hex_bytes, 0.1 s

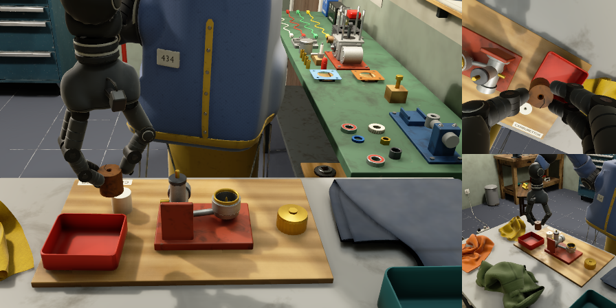R -178 395 647, 0 100 1, -89 1 -45, 28, tips 0 -26 176, 15 25 178, -15 25 178. Camera 563, 2 49 87, 100 -3 0

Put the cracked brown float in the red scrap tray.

7E28A58B57FF7F5839EA8800800800800800800800800800
